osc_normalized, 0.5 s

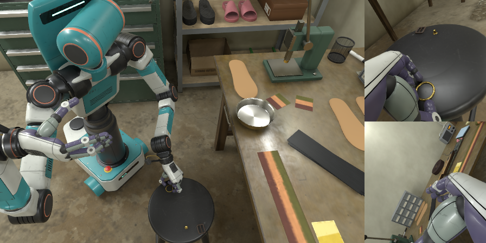R 482 -222 1123, 10 99 9, 98 -8 -19, 93, tips 15 -10 122, 21 103 119, 4 105 123, -13 105 119, -28 101 98. L 490 -20 446, 1 -36 -93, -100 -4 0, 19, tips 17 -21 105, 17 -75 105, 7 -36 87, -9 -31 79, -18 -32 71. Camera 854 -356 1536, -41 48 -77, 77 64 0

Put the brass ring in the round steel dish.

[0.000, 0.000, 0.000, 0.000, 0.000, 0.000, -1.00, 0.000, 0.000, 0.000, 0.000, 0.000, 0.000, 0.000, 0.000, 0.000, 0.000, 0.000, 0.000, 0.000, 0.000, 0.000, 0.000, 0.000, 0.000, 0.000, 0.000, 0.000, 0.76, 0.003, -0.022, -0.001, 0.003, 0.018, 0.002, 0.000, 0.000, 0.000, 0.000, 0.000, 0.000, 0.000, 0.000, 0.000]
